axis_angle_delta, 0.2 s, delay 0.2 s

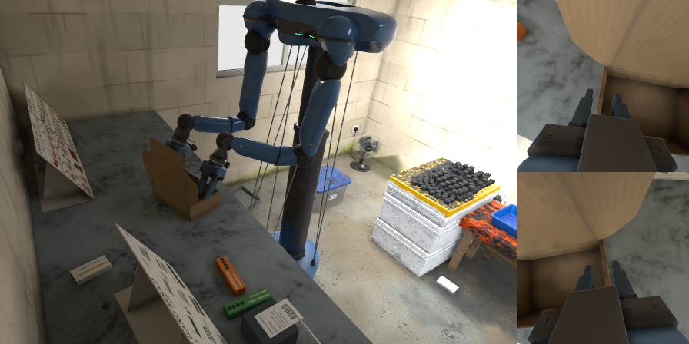R 550 -192 945, 51 12 -85, 22 -98 0, 36. L 497 40 946, 51 11 -85, 21 -98 0, 36. Base. Camera 1040 1020 1739, -55 -66 -52, -79 60 8

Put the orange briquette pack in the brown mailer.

right position: -0.4 0.0 0.1; rotation: -0.03 -1.00 0.02 0.1
left position: -0.4 0.0 0.1; rotation: -0.16 -0.99 0.02 0.1
